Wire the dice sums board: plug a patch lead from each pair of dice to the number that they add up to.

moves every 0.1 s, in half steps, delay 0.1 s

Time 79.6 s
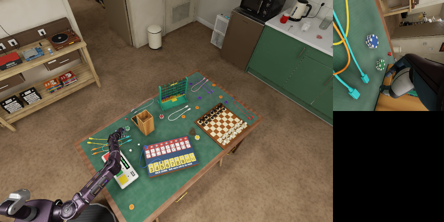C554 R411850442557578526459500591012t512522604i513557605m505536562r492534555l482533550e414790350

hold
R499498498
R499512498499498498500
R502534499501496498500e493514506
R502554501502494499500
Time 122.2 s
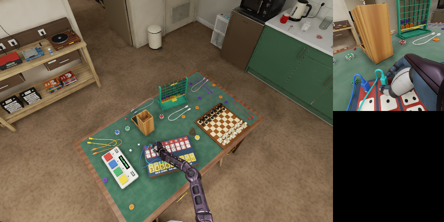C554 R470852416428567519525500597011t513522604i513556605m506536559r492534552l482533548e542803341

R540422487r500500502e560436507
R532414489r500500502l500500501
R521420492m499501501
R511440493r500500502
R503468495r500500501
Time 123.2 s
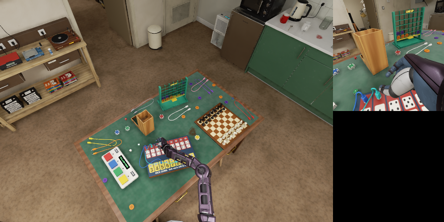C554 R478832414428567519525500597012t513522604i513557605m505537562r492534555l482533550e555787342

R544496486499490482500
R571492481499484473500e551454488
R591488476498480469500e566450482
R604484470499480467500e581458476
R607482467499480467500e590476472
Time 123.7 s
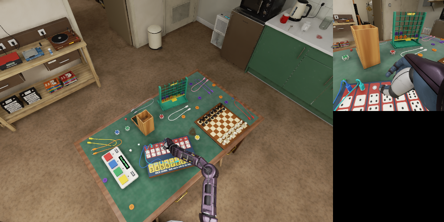C554 R493831410439579511514497599012t513522604i513557605m505537562r492534555l482533550e564780340

R609480467499482467500e587484470
R610478469497482468500
R608480469498482469500
R608480469498480469500e576498461
R607480467497480468500e575506457
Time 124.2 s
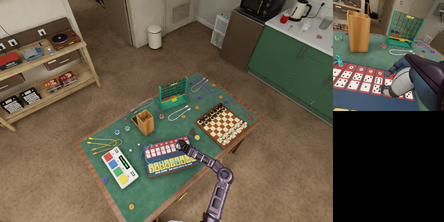C554 R520828403460592504498495600012t513522604i513557605m505537562r492534555l482533550e584775333

R610480469497482468500e567504457
R610484470497486468500e559500457
R611488474497490468500e553500459
R610494477499494465500e548510462
R613500480498498463500e543516466
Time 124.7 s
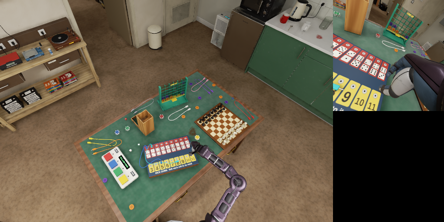C554 R547824396485599499486499599012t513522604i513557605m505537562r492534555l482533550e600775323

R612506484498502463500
R613510488498506463500
R612514493498510463500
R611518495498514463500
R611522495500518461500
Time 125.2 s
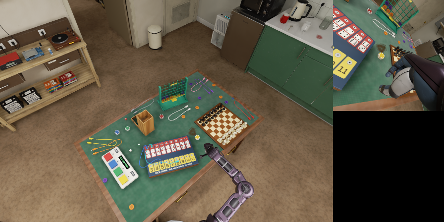C554 R575826393514599498490503599012t513522604i513557605m505537562r492534555l482533550e608779315

R611524495500518461500
R609522498500516463500
R611522497500516463500
R609524498500518463500
R607528496500518461500
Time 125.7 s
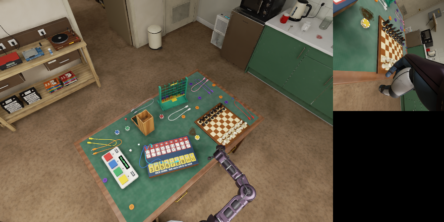C554 R605833393545589493506504600012t513522604i513557605m505537562r492534555l482533550e612784311

R599532498500516461500
R588534497500516463500
R572532499501514467500
R553526498502510475500
R529516499502506485500
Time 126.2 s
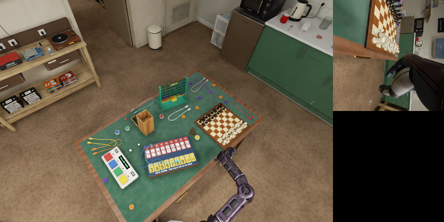C554 R625839392565575487519501598012t513522604i513557605m505537562r492534555l482533550e612787312

hold
hold
hold
B499502503
B495507513
B490515528
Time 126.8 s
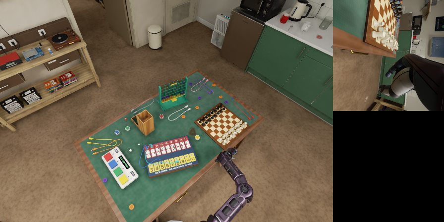C554 R627841392568572486520500598012t513522604i513557605m505537562r492534555l482533550e611788313

B485522544
B480529557
B476534567
B473537574
B471538578
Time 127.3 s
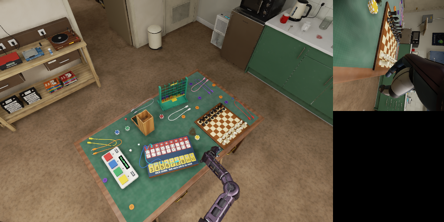C554 R592841396569572497504500600012t513522604i513557605m505537562r492534555l482533550e589787315

B471538577
B473537574
B476534566
B480529557
B484523545
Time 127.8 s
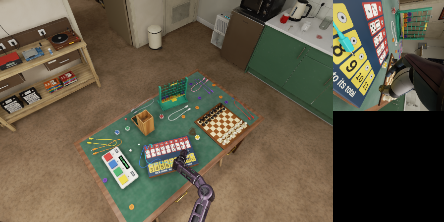C554 R535840389568572516478500598012t513522604i513557605m505537562r492534555l482533550e554788311

B489515531
B495507515
hold
hold
R498498499
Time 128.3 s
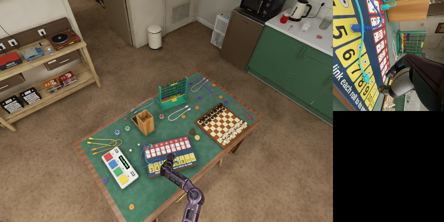C554 R516841384566572522469500595012t513522604i513557605m505537562r492534555l482533550e541788307

hold
hold
hold
hold
R506522500500498500500
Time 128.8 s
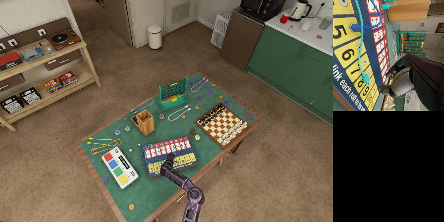C554 R516840384566572522469500595012t513522604i513557605m505537562r492534555l482533550e541787307

R511546503500496500500e502526501
R513560503e501532502
R507556502500498500500e495528503
R502544499
R499534498
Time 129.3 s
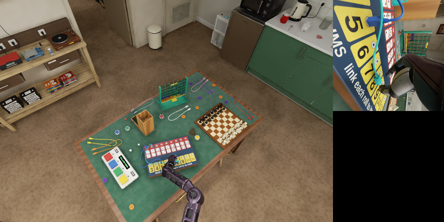C554 R518851385566572523467500594012t513522604i513557605m505537562r492534555l482533550e541792308

R499520496
hold
hold
Rt500505500i500496500
hold
hold
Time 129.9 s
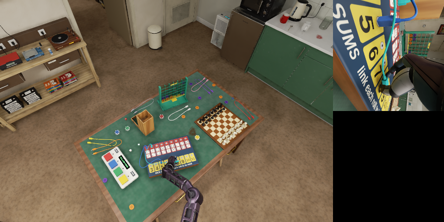C554 R518855385565572523467500594010t512524604i513556605m505537562r492534555l482533550e540794308

Rt500504500i500495500
Rt500504500i500495500
Rt501504500i501494500
Rt501504500i501493500
Rt500504500i501492499
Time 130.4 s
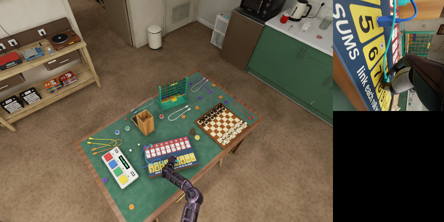C554 R518855385565572523467500594002t512530605i513553606m505537562r492534555l482533550e540794308

Rt500501500i501494499
Rt501506498i502490497r500500499l500500499
Rt502512495i503485494m500500497r500500497l501500498
Rt502515494i503483493
Rl501501498
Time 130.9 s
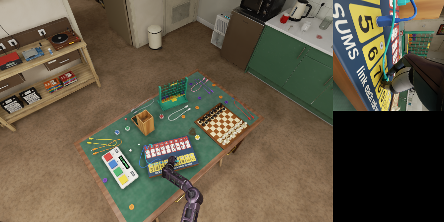C554 R518855385565572523467500594000t513532604i513551606m505537561r492534554l482533549e540794308

Rt501514495i503483494m500500497r500500498l501500498
Rr500500498
Rr500500498l500500498
Rm500500497r500500498l500500498
hold
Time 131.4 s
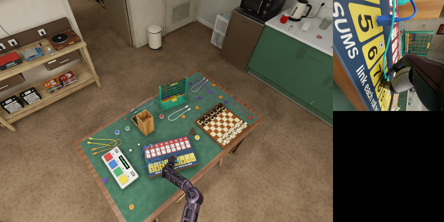C554 R518855385565572523467499594000t512532604i514551606m505537557r492534551l483533546e540794308

R499486498r500500498l500500498
R499460498t502514495m500500498
R492428500499502504500t502512496i501485495r500501498l500501499
R481408499499504511500t502507498i500490497m500501498
R465400499499506521500i500491497m500501500r499501500l500501500
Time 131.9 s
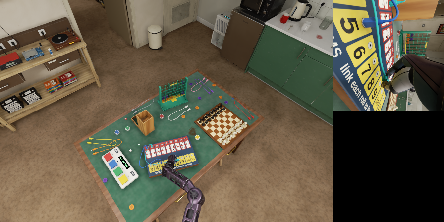C554 R516844385563574522468499595000t512531604i514551606m505537553r492534548l482534544e542791307

R451400501500510531500m500500501r499501500
R438402502500512537500
R435402503500514539500i501492498r500501501e473466507
R436404503500514539500e471462506
R435402503501512541500
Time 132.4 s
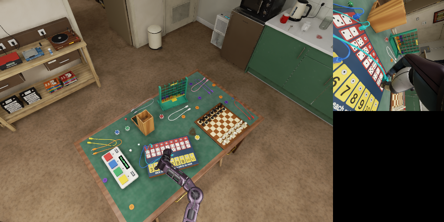C554 R504823385544588517477492597001t513531605i513551606m505537554r491535548l482534544e540786308

R436404501501512541500
R436404501500512539500
R434410501500514539500
R432420502501514541500
R426432501501514541500
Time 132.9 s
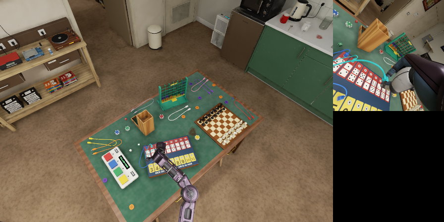C554 R488802386514598514491487599001t513531605i513551606m505537554r492535549l482534544e531777309

R421448500501512541500
R415460500501512541500i501491497m500500501l500500501
R413470501501512541500t502509497i501490497
R413474501501514541500t502511496i502488496m501500500r500500499l500501500e452486500
R411476501501514541500t502512496i502487496m500500499l500501499
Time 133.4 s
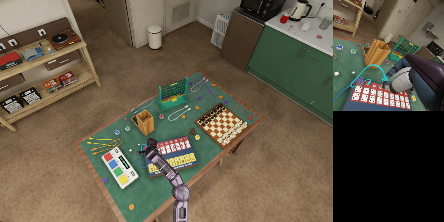C554 R467791387482597514506487599001t513531605i513551606m505537555r492536549l482534544e519773310

R413476501501514541500t502514495i502486495r500501498
R413480499501512541500t502515494i503485494m500501499l500500499
R423502498501512541500i503484494
R437538498500512539500m500500499
R463578500501512535500m500500499
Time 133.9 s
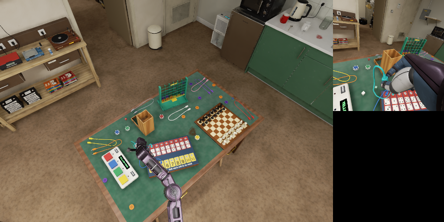C554 R446788388452586517521492598000t513531604i514550606m506538553r492536547l481535543e508772310

R484604500500510529500t502512496i502486495
R497620497501508527500t501511497i501488496
R503624495500508525500t501507498i500492498e543556507
R514620492501512520500m500500501r500499501
R534610487500520515500m500499502l501500501
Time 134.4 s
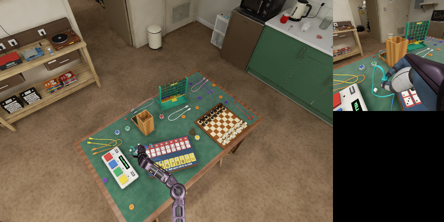C554 R442814388435573522530498595001t513531605i513551606m506538553r492536547l481535543e515786312

R557596481501530510500
R575580478500538506500
R578566475501540502500
R573560470500538500500t501509497i502490497
R559552466500530500500t501511496i502488496
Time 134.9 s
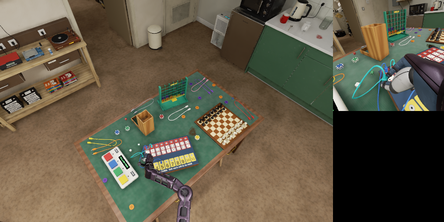C554 R457835384439569539554500584001t513531605i513551606m506537554r492535548l482535544e527795312

R546546463500524500500t501512496i502487496m500501499r500501499l500500499
R538538463499518498500t501513495i502486495
R532536465499516498500t502515494i503485494
R525528470500512500500t501511496i502489496m500500499
Rt501507498i501492498
